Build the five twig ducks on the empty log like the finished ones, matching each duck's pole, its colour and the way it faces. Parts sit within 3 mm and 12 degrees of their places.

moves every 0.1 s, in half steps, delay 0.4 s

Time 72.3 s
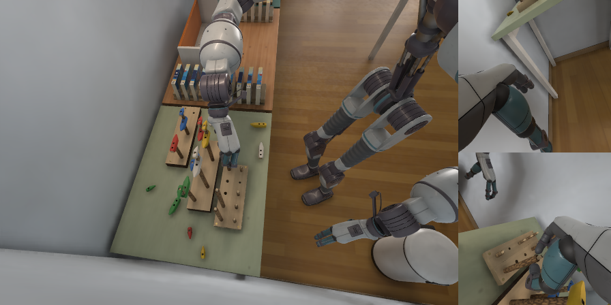C562 R479683341478596485532493406012t524535633i526580635m509554593e494621484 L584744284500600500596499528119t521514652i530370654m506370654e707656332

Rt500503500i501495500
Rt500504500
Rt500504500i501495500
Rt500500499i500499499
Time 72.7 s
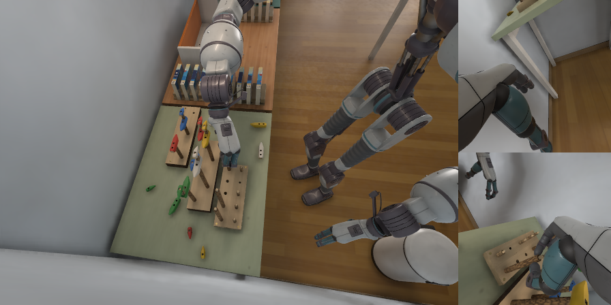C562 R479683341478596485532493406007t524537633i527575635m509554593e494621484 L584744284500600500596500527119t521514652i530370654m506370654e707656332

Rt500502498i500497498m500500498
Rt501505497i501495497m500499496
hold
Rt501507498i501494498m500500496
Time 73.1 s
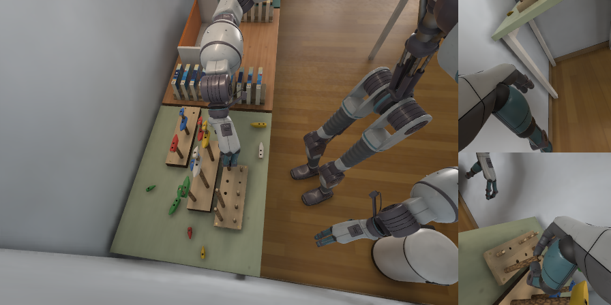C562 R479683341478596485532493406003t524539634i527571636m509554593e494621484 L584744284500600500596500528119t521514652i530370654m506370654e707656332

Rm500500496
Rm500500496
R500498500m500500496
R500492500m500500496
